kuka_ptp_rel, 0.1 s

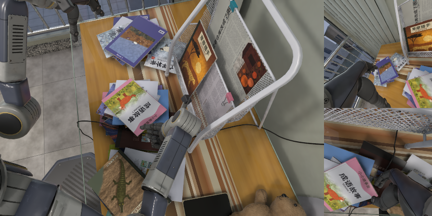R joints 73 55 -89 78 82 -91 83, 402 -270 74, -22 87 -43, 3 -44 -90, 30, tips 14 24 124, 24 69 126, 6 70 126, -10 40 66, -22 40 59. L joints -62 72 41 88 -58 -98 -4, 519 -22 367, 0 0 -100, -100 0 0, 96, tips 15 12 123, 21 -106 124, 4 -106 125, -13 -107 122, -28 -104 102. Torso joints 562. Camera 216 -481 851, 34 25 -91, 52 -85 -4

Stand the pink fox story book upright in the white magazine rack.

R: PTP_REL {A1 0.10, A2 -0.48, A3 -0.47, A4 1.00, A5 -0.40, A6 0.36, A7 0.99}
R: GRIP(30.1)
